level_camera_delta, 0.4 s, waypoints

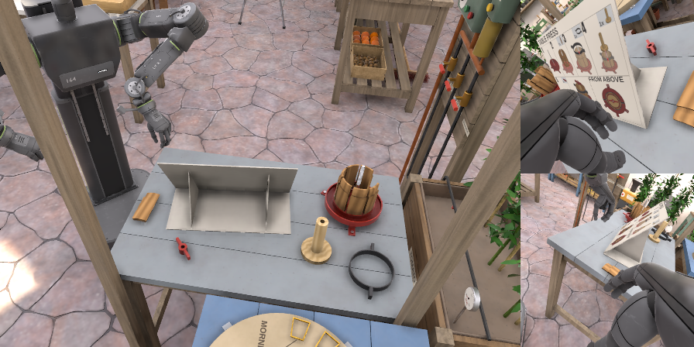R -673 868 966, 1 96 30, 100 0 -3, 69, tips 12 -2 105, 20 80 105, 5 80 105, -9 33 55, -18 33 50. L -324 908 1091, -1 100 -1, -81 0 59, 23, tips 13 -22 104, 20 -57 105, 5 -57 105, -8 -34 55, -18 -33 50. Base. Camera 1837, 2 69 72, 100 -3 0

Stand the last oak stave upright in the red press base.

R500551500500500500501t500501500i500500500m500500500r500500500l500500500 L500551500500500500501t500500500i500500500m500500500r500500500l500500500 B500500500
